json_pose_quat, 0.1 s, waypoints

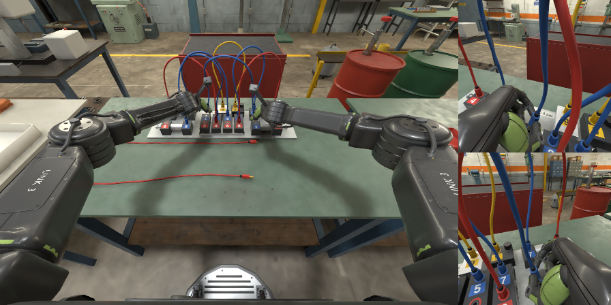R 702 -104 77, 40 47 -79, 81 -58 7, 3, tips 18 34 107, 20 58 108, 6 45 62, -10 44 55, -22 42 50. L 758 95 76, 40 -49 -78, -82 -57 -6, 3, tips 18 -34 107, 19 -58 108, 7 -45 62, -10 -43 55, -22 -43 50. Base. Head 0 49. Camera 103 0 526, 66 0 -75, 0 -100 0
{"right": {"position": [0.702, -0.104, 0.077], "rotation": [0.120, -0.836, -0.443, -0.300], "gripper": 0.003, "thumb": [0.018, 0.034, 0.107], "index": [0.020, 0.058, 0.108], "middle": [0.006, 0.045, 0.062], "ring": [-0.010, 0.044, 0.055], "little": [-0.022, 0.042, 0.050]}, "left": {"position": [0.758, 0.095, 0.076], "rotation": [0.128, 0.830, -0.446, 0.309], "gripper": 0.003, "thumb": [0.018, -0.034, 0.107], "index": [0.019, -0.058, 0.108], "middle": [0.007, -0.045, 0.062], "ring": [-0.010, -0.043, 0.055], "little": [-0.022, -0.043, 0.050]}, "base": [0.000, 0.000, 0.000], "head": [0.001, 0.850]}

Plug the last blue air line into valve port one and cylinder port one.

{"right": {"position": [0.702, -0.105, 0.077], "rotation": [0.120, -0.837, -0.442, -0.300], "gripper": 0.000, "thumb": [0.019, 0.043, 0.102], "index": [0.021, 0.049, 0.103], "ring": [-0.011, 0.043, 0.056], "little": [-0.021, 0.041, 0.051]}, "left": {"rotation": [0.128, 0.831, -0.446, 0.308], "gripper": 0.000, "thumb": [0.019, -0.043, 0.102], "index": [0.020, -0.049, 0.103], "little": [-0.022, -0.042, 0.051]}}
